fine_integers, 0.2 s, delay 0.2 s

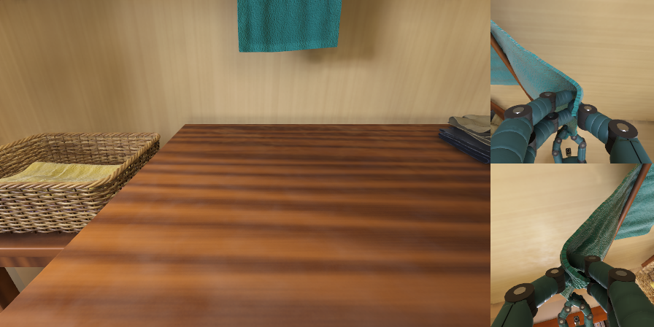R 677 -189 1310, 75 64 -16, -20 -2 -98, 0, tips 0 -6 146, 12 4 147, -12 7 149. L 670 11 1316, 76 -64 -1, 1 0 100, 0, tips 0 4 146, 12 -8 147, -12 -5 146. Base. Head 0 24. Camera 190 0 958, 91 0 -41, 0 -100 0
67651,-18913,131009,-15596,8279,-5428,0,0,-577,14609,1152,422,14710,-1151,706,14858,67017,1086,131632,14691,6877,6724,0,0,359,14562,1151,-844,14743,-1152,-491,14642,0,0,0,16,4190

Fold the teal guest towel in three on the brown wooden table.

67417,-18897,135429,-15342,7749,-5949,0,0,2163,12899,1151,-1659,13568,-1152,-1820,13544,66715,1094,136140,14519,6630,6919,0,0,-2209,12969,1151,1421,13586,-1152,1477,13541,0,0,0,16,4184
